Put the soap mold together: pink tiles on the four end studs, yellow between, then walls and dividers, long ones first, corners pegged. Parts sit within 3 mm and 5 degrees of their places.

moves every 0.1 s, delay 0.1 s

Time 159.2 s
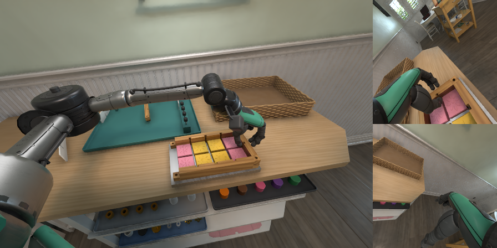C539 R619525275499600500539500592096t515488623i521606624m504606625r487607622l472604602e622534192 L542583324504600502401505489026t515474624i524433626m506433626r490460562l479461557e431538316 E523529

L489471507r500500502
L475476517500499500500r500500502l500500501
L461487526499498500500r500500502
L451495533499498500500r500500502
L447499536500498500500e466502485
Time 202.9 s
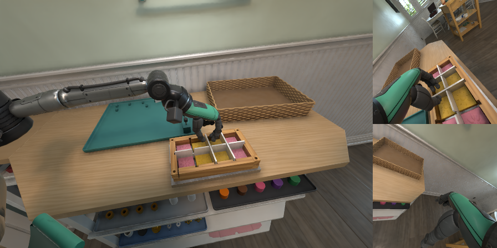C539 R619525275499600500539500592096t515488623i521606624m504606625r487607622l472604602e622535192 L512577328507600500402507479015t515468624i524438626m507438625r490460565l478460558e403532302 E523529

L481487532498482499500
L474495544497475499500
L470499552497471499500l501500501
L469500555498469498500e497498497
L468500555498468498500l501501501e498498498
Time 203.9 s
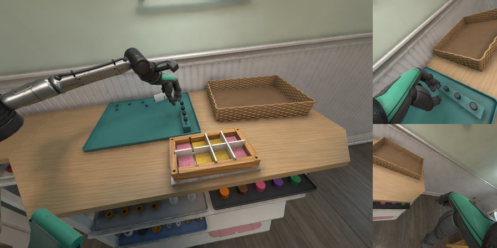C539 R619524274499600500539500592096t515488623i521606624m504606625r487607622l472604602e622534192 L483571380514599501467506406015t515468624i524438626m507438625r490460566l479461560e401530300 E523529

L469500555501468497500
L469500555501468498500e526496516
L469500555501468498500e533495518
L471504552502470498500e538499519
L474513547502473498500e542506519
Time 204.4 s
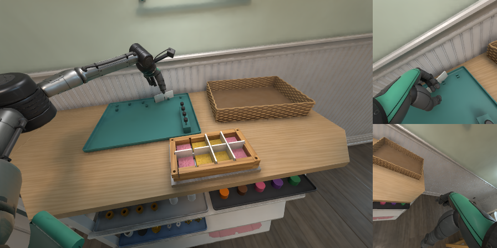C539 R619525275499600500539500592096t515488623i521606624m504606625r487607622l472604602e622534192 L465573413516598511531506405015t515468624i524438626m507438625r490460566l479461560e418530311 E523529

L480517536502479499500e538508515
L489517521502487500500
L496510510502494501500
L499504503
L500500500
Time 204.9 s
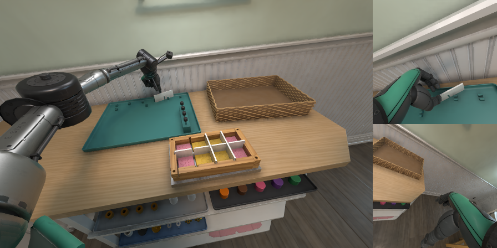C539 R619524274499600500539500592096t515488623i521606624m504606625r487607622l472604602e622534192 L459579424515598516551506414015t515468624i524438626m507438625r490460566l479461560e430532315 E523529

hold
hold
Lt500499500i500502500m500501500
hold
L499500499
L499501497500499499500
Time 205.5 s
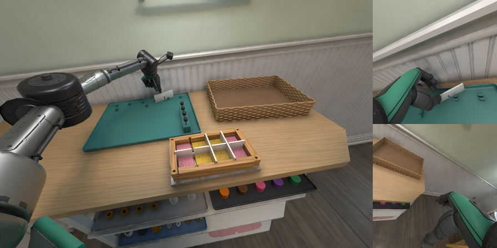C539 R619524274499600500539500592096t515488623i521606624m504606625r487607622l472604602e622534192 L459579424514598517551507414013t515467624i524439626m507439625r490460566l479461560e430532315 E523529

L499505497
L500509498
L500511500
L500512500
L500510500
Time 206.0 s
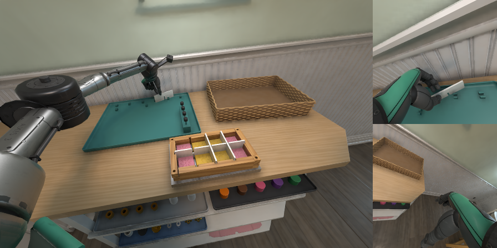C539 R619524274499600500539500592096t515488623i521606624m504606625r487607622l472604602e622534192 L458583423515597517552507415012t515467624i524440626m507439625r490460566l479461560e429534315 E523529

L500506500
hold
hold
hold
Lt500495500i500506500m500505500
hold
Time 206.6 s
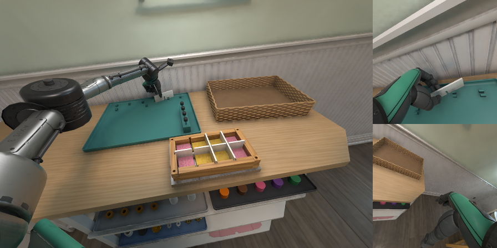C539 R619524274499600500539500592096t515488623i521606624m504606625r487607622l472604602e622534192 L458586423515597517552507415012t515467624i524440626m507439625r490460566l479461560e429535315 E523529

Li500507499m500505500
Lt500495500i499506499m500505500
Lt500499500i499502500m500505500
Lt500497499i499501499m500501499
Lt501491496i499504498m499503497r500500498l500499498
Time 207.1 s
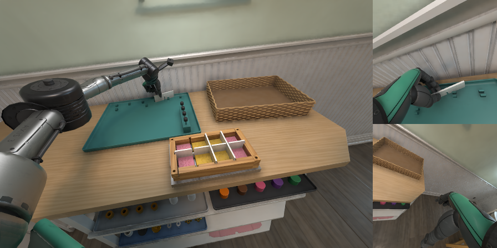C539 R619524274499600500539500592096t515488623i521606624m504606625r487607622l472604602e622534192 L458586423515597517552507415001t515463625i524447626m507446626r490460566l479461560e429535315 E523529

Lt502484494i498507497m499505496r500500497l500500497
Lt502483494i498508497m499507497l501500497
Li498509497r500500497l501500497
Lr500500497
Lm499507496l500500498
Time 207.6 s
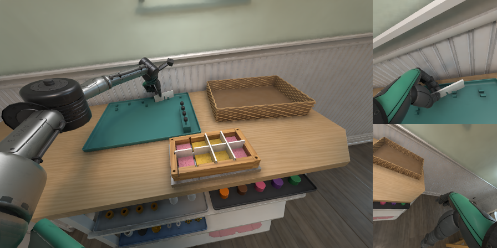C539 R619524274499600500539500592096t515488623i521606624m504606625r487607622l472604602e622534192 L458586423515597517552507415000t515461624i524447626m506446625r490460562l479461556e429535315 E523529

L500497500r500500497l500500498
L500493500
L501482497500502500500m500506497r500499497l500499498
L503470492500504500500
L507462482500510500500e475483489
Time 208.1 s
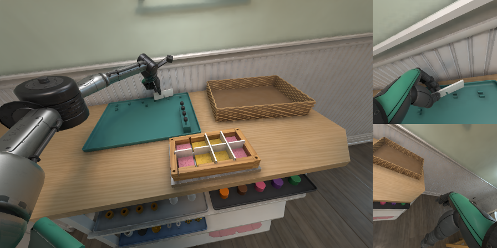C539 R619524274499600500539500592096t515488623i521606624m504606625r487607622l472604602e622534192 L459580422515597516550507414000t515461624i524447626m506446625r490460559l479460553e428534315 E523529

L513461467500519500500t501485494r500499498l500499498e462483484
L517469455499526500500
L521483448499531500500
L523493445500533499500r499498499l500499500
L523498444499533499500
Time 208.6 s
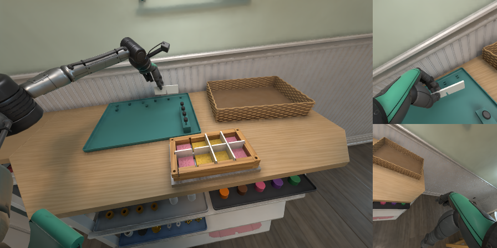C539 R619525275499600500539500592096t515488623i521606624m504606625r487607622l472604602e622534192 L468566401520598509510508401000t515461624i524447626m506446625r490459556l478459551e409528306 E523529

L524499445499533500500
L524499445499533500500
L524500444499533499500
L524501444499534499500
L525500445499534500500
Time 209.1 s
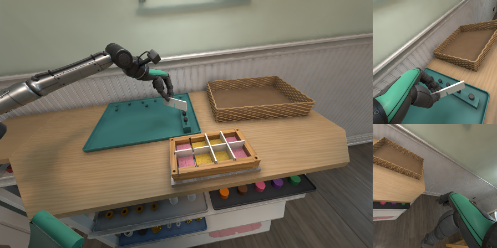C539 R619525275499600500539500592096t515488623i521606624m504606625r487607622l472604602e622534192 L481565367521598495445508417000t515461624i524448626m506446625r489457556l478458551e394533294 E523529

L525500445499533500500e495499495
L525500444499533499500e497497497
L525500444499533499500e501499501
L523501447499531500500
L521503452499529500500
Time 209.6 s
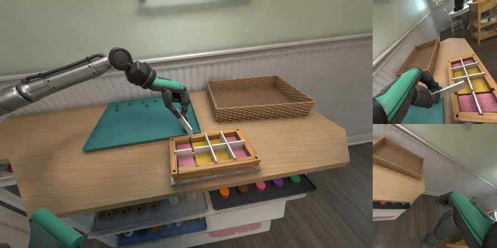C539 R619525274499600500539500592096t515488623i521606624m504606625r487607622l472604602e622534192 L493565339515598485410508458000t515461624i524448626m506446625r489457556l478458551e392532292 E523529

L517506463499522500500
L510510478499513500500
L505509490499506500500
L502505496
L500501499499501499500
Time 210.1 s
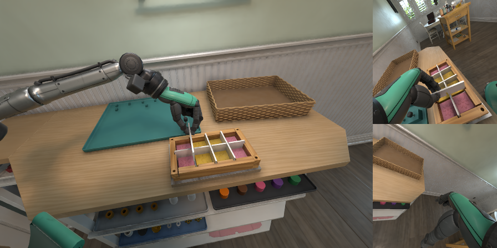C539 R619524274499600500539500592096t515488623i521606624m504606625r487607622l472604602e622534192 L499569325510598481401507484000t515461624i524448626m506446625r489457556l478458551e395533295 E523529

hold
hold
L500500500
L500501500499498501500
L501501500498496502500
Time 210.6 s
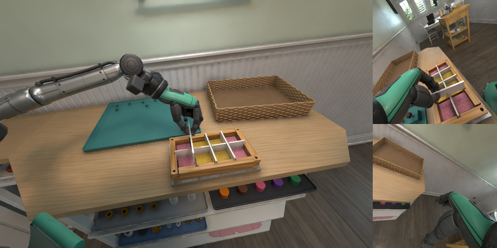C539 R619524274499600500539500592096t515488623i521606624m504606625r487607622l472604602e622534192 L498569325510597480402507484000t515461624i524448626m506446625r489457556l478458551e395533295 E523529

L501503500497495502500
L501508500497496501500
L500510500
L500507500500499500500
L500504500
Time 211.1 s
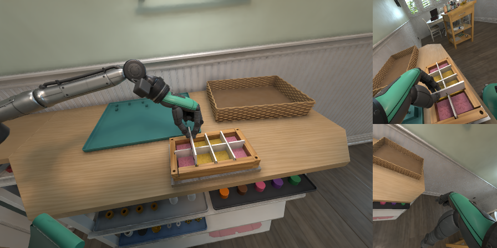C539 R619524274499600500539500592096t515488623i521606624m504606625r487607622l472604602e622534192 L499572325510597477403504478000t515461624i524448626m506446625r489457556l478458551e395533295 E523529

L500503499
L500505499
L500508500
L500510500
L499511500
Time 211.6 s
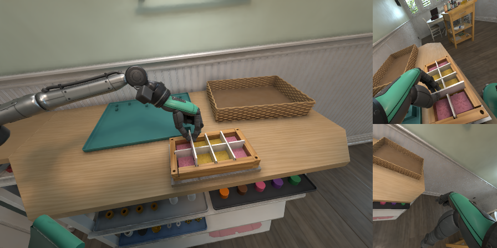C539 R619524274499600500539500592096t515488623i521606624m504606625r487607622l472604602e622534192 L499576325510597477403505478000t515461624i524448626m506446625r489457556l478458551e395534295 E523529

L499511500
L500511500i498509496m500505498
L500509500
L500506500
L500503500
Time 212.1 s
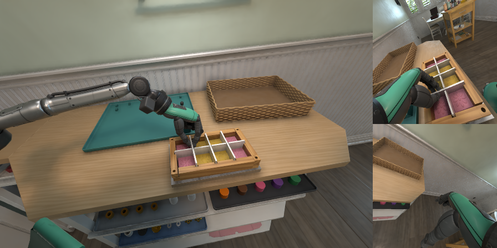C539 R619524274499600500539500592096t515488623i521606624m504606625r487607622l472604602e622534192 L499581325510597477403505478000t515461624i524448625m507446625r489457556l478458551e395536295 E523529

hold
hold
Lt501493497i498505498m499503498
Lt500501500i500501500m500501500
Li500499500m500499500
Lt500501500i500498500m500498500
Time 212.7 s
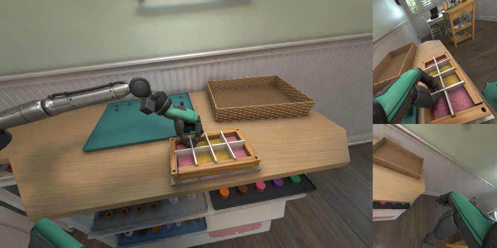C539 R619524274499600500539500592096t515488623i521606624m504606625r487607622l472604602e622534192 L499582325510597477403505478000t515462624i524447625m506446625r489457556l478458551e395536295 E523529

Lt500501500i500497500m500497500
Lt500502500i500497500m500497500
Lt500506500i500493500m500494500r500502503l501502502
Lt500504500r501503504l500501503
Lr500502506l501502505
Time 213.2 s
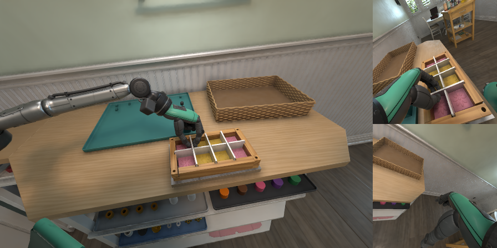C539 R619524274499600500539500592096t515488623i521606624m504606625r487607622l472604602e622534192 L499582325510597477403505478007t515465624i524443625m507441625r490457556l478458551e395536295 E523529

Lt500501500l500501503
L500497500r500500503
L500492500r500500502l500500502
L499486502501500501500r500500502
L499479506502500501500r500500502
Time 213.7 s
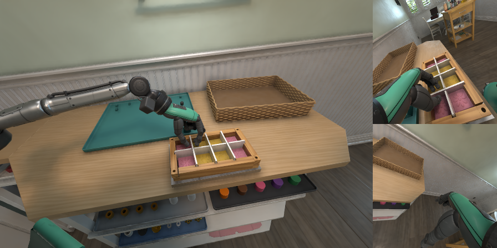C539 R619524274499600500539500592096t515488623i521606624m504606625r487607622l472604602e622534192 L499580325510597477403505478014t515468624i524438625m506438625r490460563l478460556e395535295 E523529

L498480515505501501500r500500502l501500502
L497489526509502502500r500500502e505494505
L497497527509502502500e505495505
L497501519507502501500l500501501e505496504
L498502510504501501500e501499501
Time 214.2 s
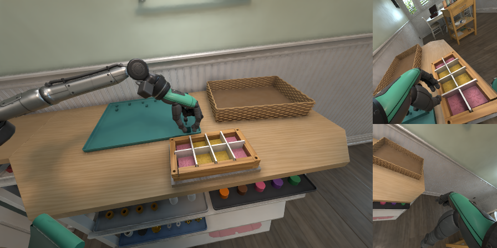C539 R619525275499600500539500592096t515488623i521606624m504606625r487607622l472604602e622534192 L498573335507599488402504480015t515468624i524438625m506438625r490460566l479460559e397533297 E523529

hold
L500500500
hold
hold
Lt500502501i499497501m500501500
Lt500511503i499487503m499507496
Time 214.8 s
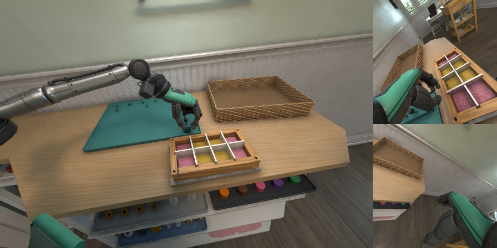C539 R619525275499600500539500592096t515488623i521606624m504606625r487607622l472604602e622534192 L497574338506599491402504481015t515468624i524438625m506438625r490460566l478461560e398533298 E523529

Lt500526502i497472502m499518477
Lt500536499i494464498m499517461
L500500500t501534497i495469496m501510457
Li494482496m501501473
Lm501500488
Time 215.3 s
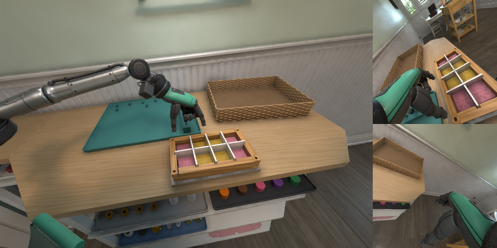C539 R619525275499600500539500592096t515488623i521606624m504606625r487607622l472604602e622534192 L497574338506599491402504481064t515506624i518398625m506457581r490460566l478461560e398533298 E523529

Lt500503499m500500496
hold
L499499503502500500500t500490501i500505501
L498496510504501501500t500484502i500510502
L497496523508502501500t500484501i500511501
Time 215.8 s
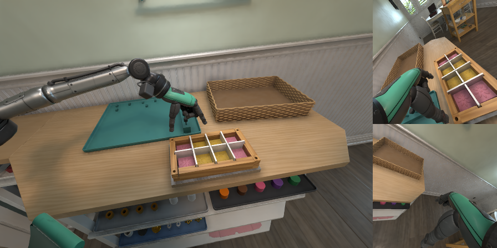C539 R619525275499600500539500592096t515488623i521606624m504606625r487607622l472604602e622534192 L497574339506600493402504482065t515507624i515398625m506457574r490460566l478461560e397533298 E523529

L495498539514503502500t499487500i499513500
L494501540515503502500t500489500i500511500
L496503529511502502500t500487500i500512500
L498503515506501501500t500486500i500512500
L499501505t500489500i500512500
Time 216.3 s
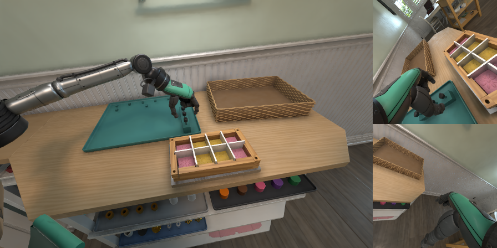C539 R619525275499600500539500592096t515488623i521606624m504606625r487607622l472604602e622534192 L495574357503599513401505487034t515486625i515417625m506457574r490460566l478461560e401533301 E523529

L499500501501500500500t500491500i500512500
Lt500502500i500503500
Lt500496499i500506499m500500499r500500499l501499499
Lt501489497i501512497m500500497r500500497l501500497
Lt500496500i500505500m500500501r500500501l501500500
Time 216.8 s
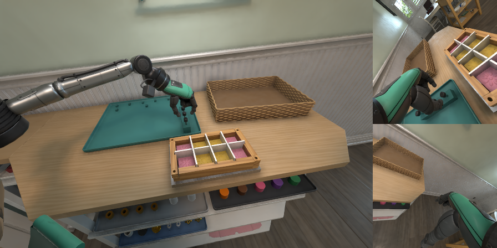C539 R619525275499600500539500592096t515488623i521606624m504606625r487607622l472604602e622534192 L495574357503599514401505487019t515477624i515429625m506457574r490460566l479461559e401533301 E523529

Lt500499501m500500501r500500501l500500501
Lt500499500i500500501r500500501l500500501
Lt500501500i499500500r500500501l500500501
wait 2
L499501500
L498504500501500499500
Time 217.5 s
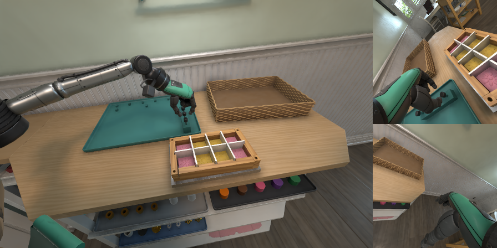C539 R619525275499600500539500592096t515488623i521606624m504606625r487607622l472604602e622534192 L495574357503599514401505487013t515473624i515433625m506457574r490460567l479461560e401533301 E523529

L498510500r500500499
L500513499
L500511499
L500507500
L500503500
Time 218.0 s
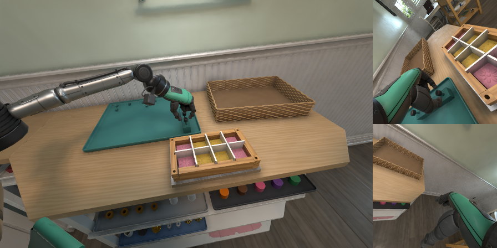C539 R619525275499600500539500592096t515488623i521606624m504606625r487607622l472604602e622534192 L494580357504599515401506487013t515473624i515433625m506457574r490460566l479461560e400535300 E523529

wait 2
Lt500499500i500501500
Lt500496500i500504500
hold
Li501504500
Lt500497500i501504500
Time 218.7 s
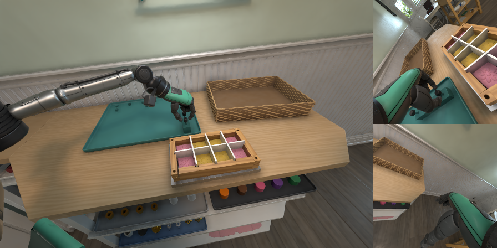C539 R619525275499600500539500592096t515488623i521606624m504606625r487607622l472604602e622534192 L494580357504599515401506487009t515470624i515436625m506457574r490460566l479461560e400535300 E523529

Li501504500
Lt500497500i500504500
L500500500t500499500i500502500
Lt500495499i500505499l500500499
Lt501490497i502510496m500500497r500500497l500500497
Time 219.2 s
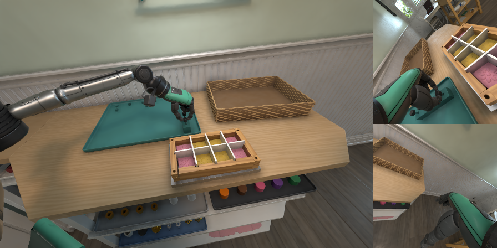C539 R619525275499600500539500592096t515488623i521606624m504606625r487607622l472604602e622534192 L494580357504599515401506487005t515468624i516440626m506457574r490460566l479461560e400535300 E523529

Lt501486496i502514495l501500497
Lt501486495m500500497r500500497
L500499500t501485495i502514495m500500497r500500497l501499497
L500495500m500500497
L500489500m500500497r500500497
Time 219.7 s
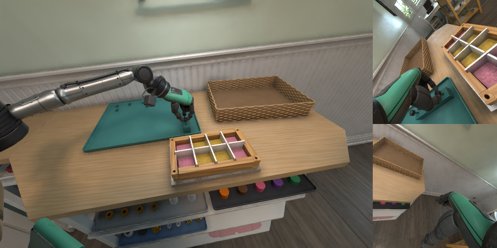C539 R619525275499600500539500592096t515488623i521606624m504606625r487607622l472604602e622534192 L494580357504599515401506487002t515466624i516441625m506457570r490460562l479461556e400535300 E523529

L500477500t502485495i502515494m500500497r500500497l500500498
L500466499t502484495m500500497l500500498e502488501
L499462497m500500497r500499497l500500498
L498464495
L493475483m500499497l500499499
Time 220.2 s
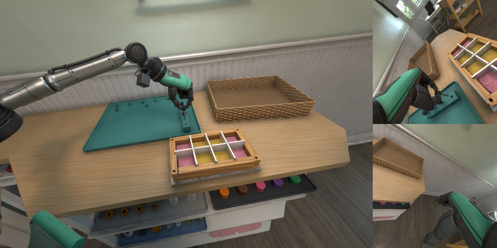C539 R619525274499600500539500592096t515488623i521606624m504606625r487607622l472604602e622534192 L494565357504599515401506487002t515466624i516441625m506456565r490460558l479460553e400531300 E523529

L486488470
L480496458r500499499l500499499
L477499452
L481506459
L488513472r499498499l500499499
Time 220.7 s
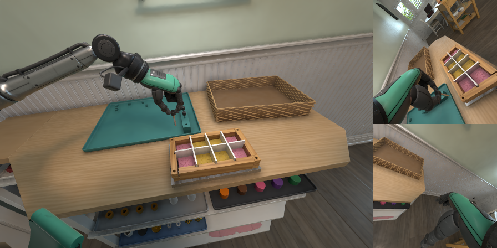C539 R619524275499600500539500592096t515488623i521606624m504606625r487607622l472604602e622534192 L485560338504599516401506487003t515466624i516441625m506455563r490458556l478459551e390532289 E523529

L494515486
L498514495
L499509499
hold
hold
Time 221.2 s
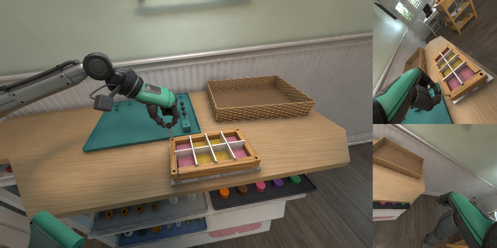C539 R619525274499600500539500592096t515488623i521606624m504606625r487607622l472604602e622534192 L482566332504599515401506487003t515466624i516441625m506455563r490457556l478458551e385535282 E523529

hold
L501500499500500502500
L502500499500500503500
hold
L501501499
L500502499
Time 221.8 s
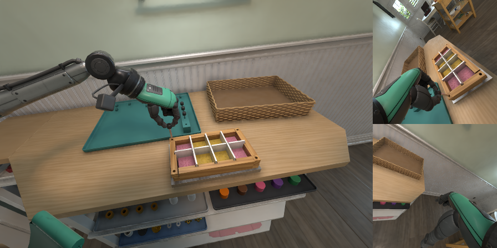C539 R619525275499600500539500592096t515488623i521606624m504606625r487607622l472604602e622534192 L483566332501599515401503487003t515466624i516441625m506455563r490457556l478458551e386534283 E523529

L499503500
L500503500
L500504500
L500505500
L500505500
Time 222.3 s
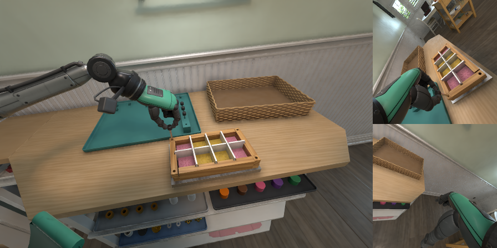C539 R619525275499600500539500592096t515488623i521606624m504606625r487607622l472604602e622534192 L483568332501599515401503487003t515466624i516441625m506455563r490457556l478458551e385535283 E523529

hold
hold
hold
L500501500
L500504500
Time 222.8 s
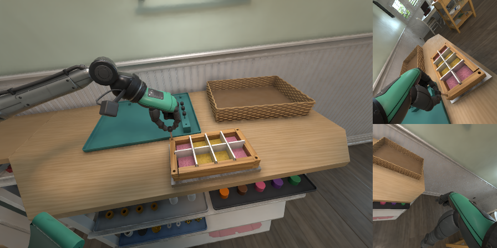C539 R619525275499600500539500592096t515488623i521606624m504606625r487607622l472604602e622534192 L483569332501599515401503487003t515466624i516441625m506455563r490457556l478458551e385535283 E523529

L500508499
L499511499
L499513499
L500513499
L500513499
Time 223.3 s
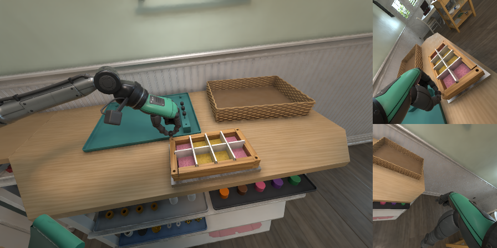C539 R619525275499600500539500592096t515488623i521606624m504606625r487607622l472604602e622534192 L483575331501599515401503487003t515466624i516441625m506455563r490457556l478458551e385536282 E523529

L500513500
L500509500
L500505500
hold
hold
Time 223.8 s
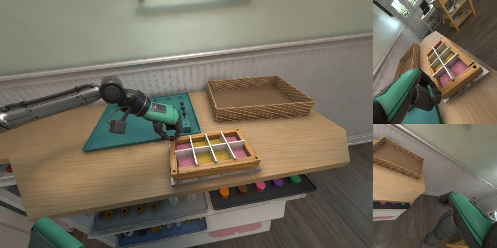C539 R619525275499600500539500592096t515488623i521606624m504606625r487607622l472604602e622534192 L483580331501599515401503487003t515466624i516441625m506455563r490457556l478458551e385536282 E523529

Lt502488496i502511496
Lt501496499i501504499
Lt500501500i500499500
Lt500501500
Lt500502500i499498500
Lt500502500
Lt500504500i499496500
Li500497500
Li500497500m500499503r500502504l501502504
